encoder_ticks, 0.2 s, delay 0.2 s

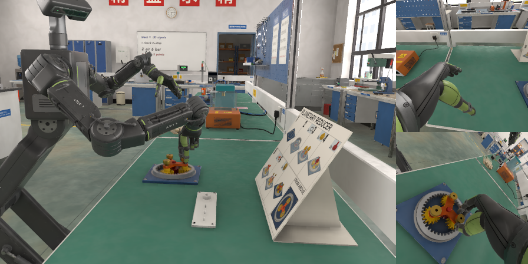R joints 47 34 -37 82 86 -92 -66, 488 -178 66, 0 0 -100, -11 99 0, 21, tips 16 29 125, 24 65 126, 6 65 125, -10 40 66, -21 39 60. L joints 22 69 0 127 74 -73 62, 438 272 253, 12 -53 -84, -98 -22 -1, 96, tips 15 12 123, 21 -106 124, 4 -106 125, -13 -107 122, -28 -104 102. Torso joints 404. Base. Camera 399 -1332 399, 11 97 -20, 99 -11 2
2587,2439,1628,2979,3026,1003,1301,21,16,29,125,24,65,126,6,65,125,-10,40,66,-21,39,60,2295,2833,2049,3494,2890,1216,2759,96,15,12,123,21,-106,124,4,-106,125,-13,-107,122,-28,-104,102,404,0,0,2048

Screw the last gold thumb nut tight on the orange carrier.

2575,2447,1637,3001,3019,1020,1338,5,17,43,120,22,58,124,6,60,124,-10,40,63,-21,39,57,2292,2835,2052,3496,2891,1217,2760,96,15,12,123,21,-106,124,4,-106,125,-13,-107,122,-28,-104,102,404,0,0,2048
